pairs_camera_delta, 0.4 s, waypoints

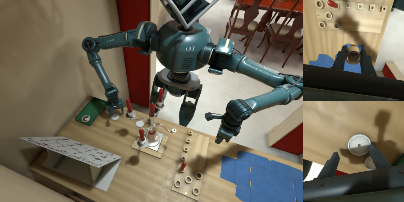R -242 86 1131, -1 64 77, -96 22 -19, 70. L 304 165 726, -1 64 77, 50 -66 56, 30. Base. Camera 961, 1 -64 -77

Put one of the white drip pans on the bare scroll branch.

R: position x=-2 y=+14 z=+17 rotation rx=+0.0 ry=-0.2 rz=-0.2 | L: position x=+0 y=+0 z=+0 rotation rx=+0.1 ry=-0.1 rz=+0.1 grip=-9 | base forward=-1 left=+0 turn_left=+0.0
